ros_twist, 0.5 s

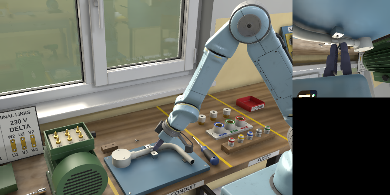R 403 325 68, 36 36 -86, -70 71 1, 8. Base. Camera -311 760 651, 80 -43 -42, -47 -88 1

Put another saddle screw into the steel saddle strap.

twist: {linear: {x: 0.001, y: 0.002, z: -0.008}, angular: {x: -0.01, y: 0.01, z: -0.03}}
gripper: {position: 0.005}
cmd_vel: {linear: {x: 0.000, y: 0.000}, angular: {z: 0.000}}
